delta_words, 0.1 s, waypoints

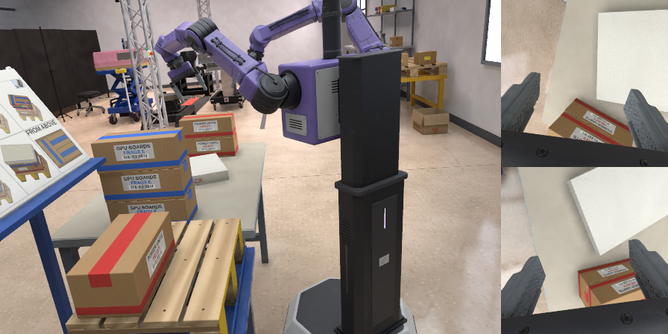R -42 205 1620, -39 92 -3, -92 -39 -6, 94. L -253 206 1607, 39 92 2, -92 39 -5, 94. Base. Camera 565, -3 32 95, 100 9 0

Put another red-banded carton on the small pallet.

R right 1 up 1 ccw 1 L right 1 near 1 tipaway 0 B589498480
